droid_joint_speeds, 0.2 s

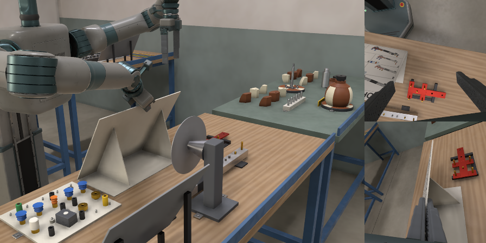R joints 98 36 -105 123 -69 28 13, 464 60 246, -11 78 -62, 82 -28 -50, 3. L joints 112 68 -83 121 -68 109 -123, 447 377 370, 0 0 -100, 0 100 0, 128. Torso joints 767. Base. Camera 998 -1124 648, -30 89 -33, 95 32 -1

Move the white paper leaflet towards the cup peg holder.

[0.04, 0.01, 0.05, 0.00, 0.07, 0.05, 0.00, 1.00, 0.00, 0.00, 0.00, 0.00, 0.00, 0.00, 0.00, 0.00, 0.000, 0.000, 0.000, 0.00]
